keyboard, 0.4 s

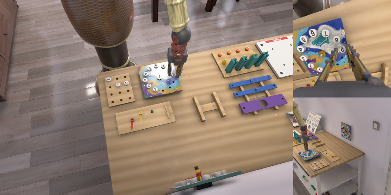R 129 828 566, 0 100 0, 100 0 1, 32. Base. Camera 884, -2 89 45, 100 3 0

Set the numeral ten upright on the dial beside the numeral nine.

> a56 r36 s2 z3
